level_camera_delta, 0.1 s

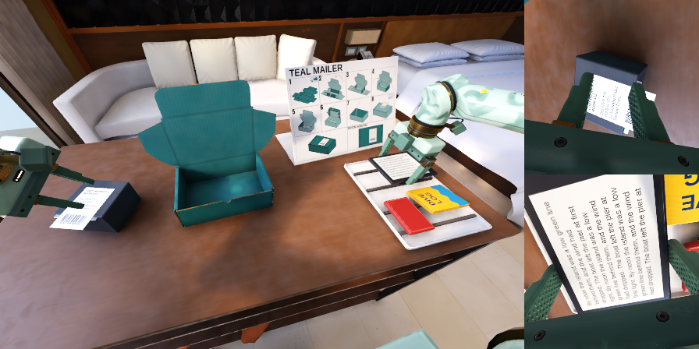R 400 392 415, 0 100 0, 23 1 -97, 108. L -358 294 236, 11 90 41, -13 42 -90, 38. Base. Head -16 46. Camera 453, 0 72 70, 100 0 0

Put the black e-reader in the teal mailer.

R500490500500500500490 L500500500 B500500500
